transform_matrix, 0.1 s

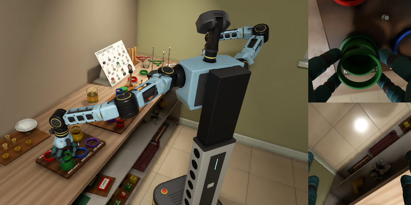R 394 -263 284, 0 0 -100, 0 100 0, 112, tips 19 -66 131, 19 66 131, -19 66 131, -19 -66 131. L 76 752 85, -1 0 -100, 50 -87 0, 43, tips 19 29 131, 19 -30 131, -19 -30 131, -19 29 131. Base. Camera -861 782 927, 76 -40 -51, -43 -90 6
right matrix: -1.000 0.001 -0.002 0.394 0.001 1.000 -0.001 -0.263 0.002 -0.001 -1.000 0.284; gripper: 0.112; thumb: 0.019 -0.066 0.131; index: 0.019 0.066 0.131; middle: -0.019 0.066 0.131; ring: -0.019 -0.066 0.131
left matrix: 0.868 0.497 -0.006 0.076 0.497 -0.868 0.002 0.752 -0.005 -0.005 -1.000 0.085; gripper: 0.043; thumb: 0.019 0.029 0.131; index: 0.019 -0.030 0.131; middle: -0.019 -0.030 0.131; ring: -0.019 0.029 0.131
base: 0.000 0.000 0.000

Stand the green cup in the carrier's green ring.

right matrix: -1.000 0.001 -0.001 0.394 0.001 1.000 0.001 -0.263 0.001 0.001 -1.000 0.284
left matrix: 0.868 0.497 -0.007 0.086 0.497 -0.868 0.002 0.740 -0.005 -0.005 -1.000 0.129; gripper: 0.064; thumb: 0.019 0.040 0.131; index: 0.019 -0.041 0.131; middle: -0.019 -0.041 0.131; ring: -0.019 0.041 0.131
